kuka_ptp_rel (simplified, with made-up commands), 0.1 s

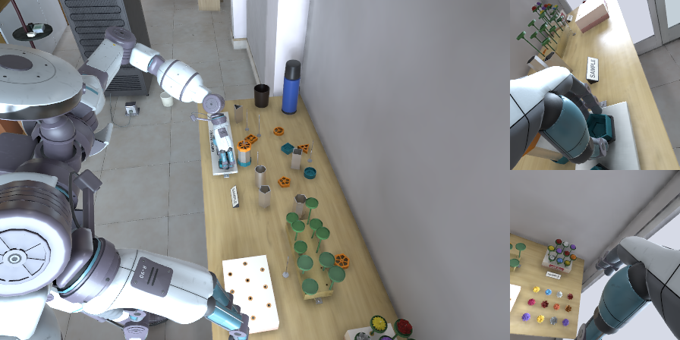R joints 126 90 -49 121 -87 113 -137, 406 -500 1447, 0 0 -100, 96 -27 0, 119, tips 21 -14 152, 30 130 154, 6 130 155. L joints 109 85 -115 115 113 -40 -62, 499 380 884, 2 -1 -100, -31 95 -1, 41, tips 21 -26 153, 34 -87 154, 9 -88 154. Torso joints 499. Base. Camera 473 -688 1931, 10 68 -72, 99 -15 0

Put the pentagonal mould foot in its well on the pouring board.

L: GRIP(42.9)
L: SET_thumb({thumb_x 0.8, thumb_y 1.0, thumb_z 0.1})
L: SET_index({index_x 0.1, index_y -1.3, index_z 0.1})
L: SET_middle({middle_x 0.0, middle_y -1.3, middle_z 0.1})
